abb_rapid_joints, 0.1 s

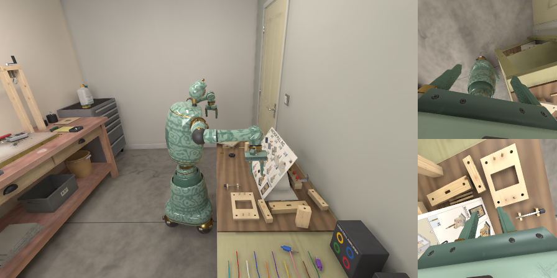R joints 65 111 -52 90 -129 108 62, 304 -711 161, -4 -29 -96, -92 38 -7, 43. L joints 89 83 -52 138 -124 136 -133, 337 331 163, -1 -1 -100, 64 -77 0, 110. Torso joints 221. Base. Camera -129 -1492 765, 21 89 -41, 97 -25 -5
T_ROB_R: MoveAbsJ [64.9,110.7,-51.9,89.5,-128.6,108.0,61.6], vmax, fine, tool0;
T_ROB_R: g_MoveTo 42.7;
T_ROB_L: MoveAbsJ [89.3,82.6,-52.4,138.2,-123.6,136.2,-133.5], vmax, fine, tool0;
T_ROB_L: g_MoveTo 110.0;
Set_torso [220.5];
Set_base [0.0,0.0,0.0];

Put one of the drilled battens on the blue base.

T_ROB_R: MoveAbsJ [62.9,107.4,-53.4,77.6,-129.3,100.6,52.0], vmax, fine, tool0;
T_ROB_L: MoveAbsJ [89.6,82.5,-52.3,138.2,-123.7,136.7,-133.6], vmax, fine, tool0;
Set_torso [219.1];
Set_base [0.1,0.0,0.0];
